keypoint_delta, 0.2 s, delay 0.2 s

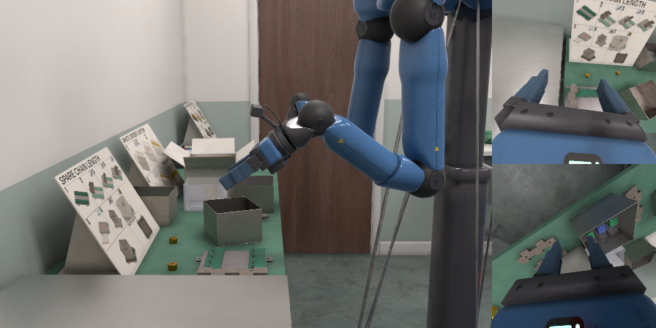R 125 360 1867, -32 93 -15, -31 -25 -92, 48. L -35 246 1103, -81 57 12, 15 0 99, 94. Base. Camera 512, 0 19 98, 100 1 0

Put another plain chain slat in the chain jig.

R474537583489492526512511517 L500500500 B500500500
